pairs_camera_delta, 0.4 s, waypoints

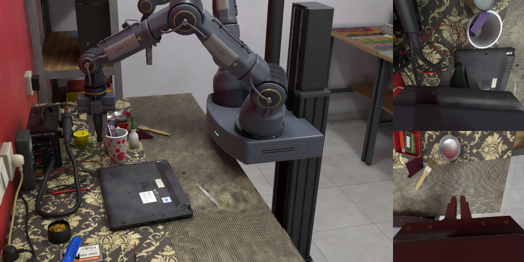R -190 -280 1886, -1 91 40, -24 -39 89, 8. L -303 2 1455, 0 91 41, 99 -6 15, 26. Base. Camera 747, 1 -91 -41

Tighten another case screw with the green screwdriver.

R: position x=+0 y=+0 z=+0 grip=+1 | L: position x=+4 y=+0 z=+0 rotation rx=+0.2 ry=-46.6 rz=-20.8 grip=-26 | base forward=+0 left=+0 turn_left=+0.0
